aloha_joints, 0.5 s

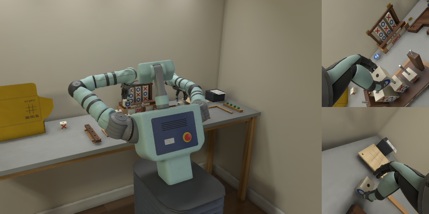R joints 103 59 -73 43 97 -119 133, 703 -481 862, 0 0 -100, 1 -100 0, 52, tips 12 7 105, 18 72 106, 3 72 105. L joints 127 57 -65 120 124 -120 129, 488 47 996, 0 1 -100, -100 5 0, 33, tips 13 -15 104, 18 -62 106, 3 -61 105. Torso joints 92. Base. Camera -990 629 1526, 82 -46 -34, -48 -88 2
[2.215, 0.988, -1.134, 2.090, 2.158, -2.094, 2.251, 0.42, 0.013, -0.015, 0.104, 0.018, -0.062, 0.106, 0.003, -0.061, 0.105, 1.802, 1.037, -1.275, 0.751, 1.688, -2.071, 2.323, 0.64, 0.012, 0.007, 0.105, 0.018, 0.072, 0.106, 0.003, 0.072, 0.105, 0.092, 0.000, 0.000, 0.000]

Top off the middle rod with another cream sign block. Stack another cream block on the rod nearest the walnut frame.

[2.209, 0.986, -1.137, 2.094, 2.149, -2.090, 2.254, 0.23, 0.014, -0.026, 0.102, 0.018, -0.055, 0.104, 0.003, -0.057, 0.104, 1.783, 1.038, -1.276, 0.765, 1.688, -2.064, 2.343, 0.65, 0.013, 0.007, 0.105, 0.018, 0.072, 0.106, 0.003, 0.072, 0.105, 0.092, 0.000, 0.000, 0.000]
